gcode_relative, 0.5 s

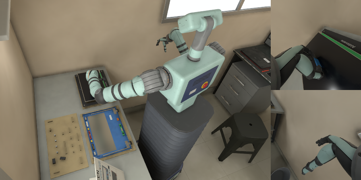R 467 -277 1061, 0 0 -100, 100 0 0, 81, tips 13 -10 103, 18 89 104, 3 90 105. L 556 304 877, 0 0 -100, -97 26 0, 15, tips 14 -19 90, 14 -57 91, 5 -37 60. Base. Camera -448 761 2005, 51 -45 -73, -59 -80 9

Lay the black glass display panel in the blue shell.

T1 G91 G1 X0.3 Y0.2 Z-0.1
T2 G91 G1 X-8.2 Y3.1 Z13.5 A1.3 B-0.1 C-0.5 S0.4
T2 M100 (thumb) 0.2 -1.9 -1.1
T2 M100 (index) 0.3 2.3 -0.4
T2 M100 (middle) 0.0 -0.1 -3.3
